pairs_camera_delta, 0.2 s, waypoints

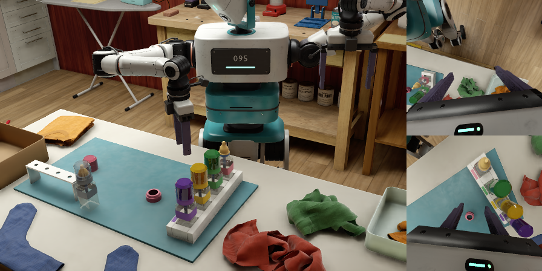R -62 32 1477, 5 88 48, 33 43 -84, 64. L 444 -160 1475, 5 88 48, 99 1 -13, 128. Base. Camera 916, -5 -88 -48

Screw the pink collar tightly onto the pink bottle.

R: position x=-44 y=+34 z=+5 rotation rx=-0.4 ry=-7.9 rz=-4.3 | L: rotation rx=+0.0 ry=+0.0 rz=-0.1 | base forward=+0 left=+0 turn_left=+0.0
